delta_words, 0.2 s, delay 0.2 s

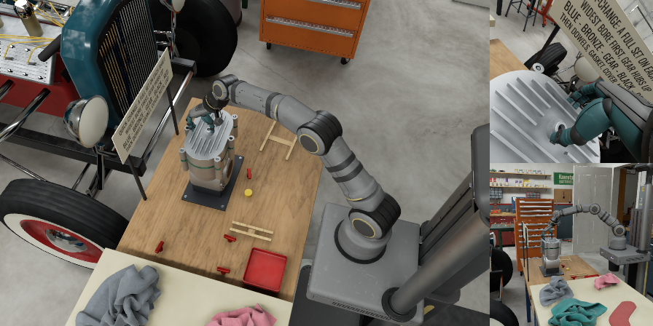R -131 1014 827, 11 99 -2, -95 11 28, 50, tips 13 6 105, 21 69 105, 5 69 105. Base. Camera 2028, 1 83 56, 100 -1 0

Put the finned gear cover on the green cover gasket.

R down 5 near 1 tipaway 0 close 15t504547485i497474494m499476492 B500500500
